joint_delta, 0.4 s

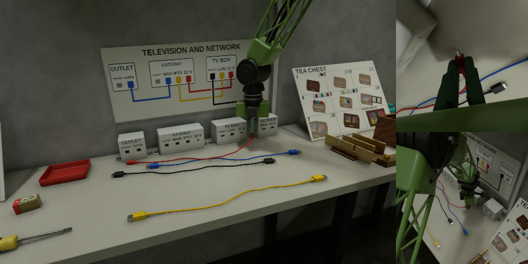R joints 13 43 105 0 32 59, 827 -172 39, 0 0 -100, -95 -31 0, 12. Torso joints 597. Base. Camera 549 554 361, 55 -76 -35, -82 -57 -6

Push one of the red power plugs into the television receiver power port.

R498511475500514221488 B500500500
